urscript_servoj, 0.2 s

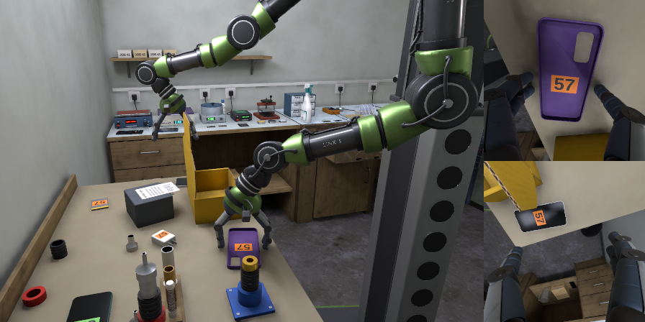R joints 7 45 31 -5 -115 -7, 620 -296 173, 0 0 -100, 100 0 0, 126, tips 0 -75 146, 12 74 147, -12 74 147. L joints -17 -15 87 -17 -35 -153, 391 147 18, -2 0 -100, 100 -2 -2, 93, tips 0 56 146, 12 -54 147, -12 -54 147. Torso joints 837. Base. Camera 416 843 485, -3 -94 -34, -100 3 0
servoj([0.1216, 0.7813, 0.5400, -0.0870, -2.0143, -0.1303]) # right
rq_move(0) # right
set_thumb([0.000, -0.075, 0.146]) # right
set_index([0.012, 0.074, 0.147]) # right
set_middle([-0.012, 0.074, 0.147]) # right
servoj([-0.2907, -0.2618, 1.5129, -0.3006, -0.6090, -2.6761]) # left
rq_move(67) # left
set_thumb([0.000, 0.056, 0.146]) # left
set_index([0.012, -0.054, 0.147]) # left
set_middle([-0.012, -0.054, 0.147]) # left
set_torso([0.837])
set_base([0.000, 0.000, 0.0000])

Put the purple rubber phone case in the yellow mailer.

servoj([0.1215, 0.7841, 0.5343, -0.0869, -2.0117, -0.1299]) # right
servoj([-0.2868, -0.2573, 1.4980, -0.2921, -0.5968, -2.6913]) # left
rq_move(68) # left
set_index([0.012, -0.054, 0.146]) # left
set_middle([-0.012, -0.054, 0.146]) # left
